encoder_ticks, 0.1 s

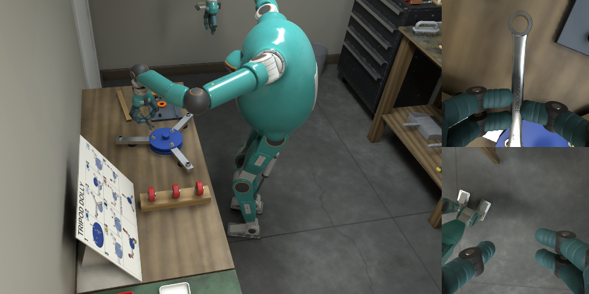R joints 70 96 -41 131 -69 96 -62, 307 -310 210, 0 0 -100, 47 -88 0, 40, tips 0 -29 145, 12 28 146, -12 28 146. L joints 72 68 -62 91 -91 88 -103, 491 309 68, -2 -1 -100, -79 -61 2, 6, tips 0 13 130, 12 -10 131, -12 -10 131. Torso joints 484. Base. Camera 46 1694 1187, 6 -75 -66, -99 -13 5
2847,3145,1579,3536,1263,3136,1341,40,0,-29,145,12,28,146,-12,28,146,2870,2816,1346,3088,1012,3051,874,6,0,13,130,12,-10,131,-12,-10,131,484,0,0,2048

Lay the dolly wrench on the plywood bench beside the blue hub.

2846,3145,1579,3536,1264,3135,1341,39,0,-29,145,12,27,146,-12,28,146,2855,2797,1336,3043,990,3027,872,0,0,6,124,12,-5,129,-12,-6,129,484,0,0,2048
